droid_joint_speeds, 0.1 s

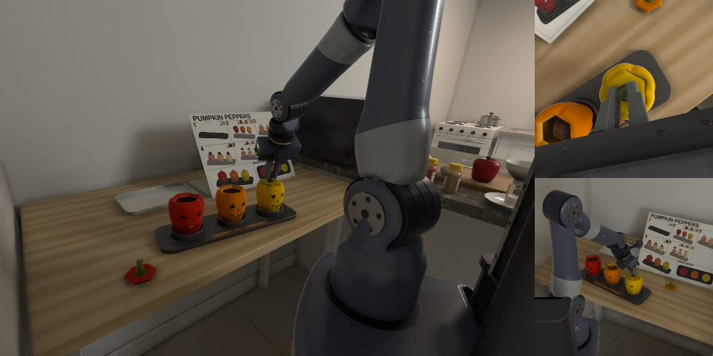R joints 38 12 116 -13 28 -156, 351 -254 992, 26 -34 -90, -78 -63 1, 12. Torso joints 508. Base. Camera 117 431 1237, 32 -89 -33, -93 -35 5

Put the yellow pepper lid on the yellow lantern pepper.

[0.00, 0.00, 0.00, 0.00, 0.00, 0.00, 0.69, 0.000, 0.000, 0.000, 0.00]
